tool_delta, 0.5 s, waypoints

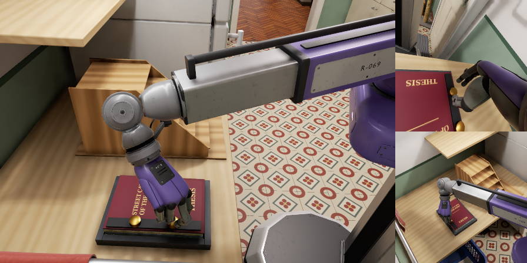R -29 487 350, -1 100 -1, 74 1 -67, 31, tips 15 24 122, 24 71 123, 6 71 123, -8 31 78, -18 32 70. Base. Camera 576, 3 62 79, 100 -4 0

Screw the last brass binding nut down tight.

R500499512499501446501t500500500i500501500m500500500r500500499l500500500
